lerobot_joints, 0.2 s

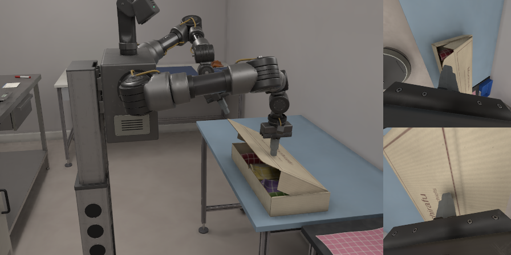R joints 101 12 -114 82 -66 15 71, 581 -107 180, 0 7 -100, -100 1 0, 0. L joints 117 37 -119 137 -64 -22 71, 480 229 251, 46 -8 -89, 80 -41 45, 0. Torso joints 788. Base. Camera 33 -1397 776, 16 93 -34, 98 -17 -1
{"right_j1.pos": 100.9, "right_j2.pos": 11.8, "right_j3.pos": -113.7, "right_j4.pos": 81.7, "right_j5.pos": -66.3, "right_j6.pos": 14.9, "right_j7.pos": 71.4, "right_grip.pos": 0, "left_j1.pos": 116.6, "left_j2.pos": 36.8, "left_j3.pos": -119.1, "left_j4.pos": 137.5, "left_j5.pos": -64.3, "left_j6.pos": -22.2, "left_j7.pos": 70.9, "left_grip.pos": 0, "t1.pos": 788.4, "forward.pos": 0.0, "left.pos": 0.0, "turn_left.pos": 0.0}

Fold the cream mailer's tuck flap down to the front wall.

{"right_j1.pos": 100.8, "right_j2.pos": 11.9, "right_j3.pos": -113.7, "right_j4.pos": 81.7, "right_j5.pos": -66.3, "right_j6.pos": 14.9, "right_j7.pos": 71.3, "right_grip.pos": 0, "left_j1.pos": 117.1, "left_j2.pos": 25.0, "left_j3.pos": -119.6, "left_j4.pos": 137.7, "left_j5.pos": -67.0, "left_j6.pos": -23.9, "left_j7.pos": 92.6, "left_grip.pos": 1, "t1.pos": 788.2, "forward.pos": -0.3, "left.pos": 0.0, "turn_left.pos": 0.0}
